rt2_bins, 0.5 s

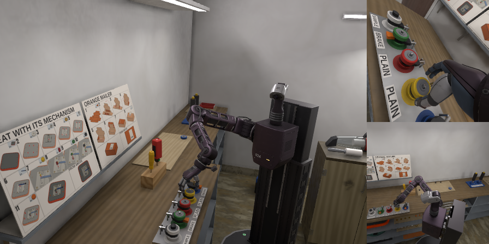R 518 -122 77, 0 1 -100, 94 -33 0, 59, tips 13 3 104, 20 75 105, 5 75 106, -8 34 54, -18 33 47. Base. Camera 1326 761 817, -61 -72 -32, -77 64 4

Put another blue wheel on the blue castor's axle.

0 90 63 148 128 128 134 65 128 128 128 128 128 128 128 128 128 128 128 128 128 128 129 128 128 128
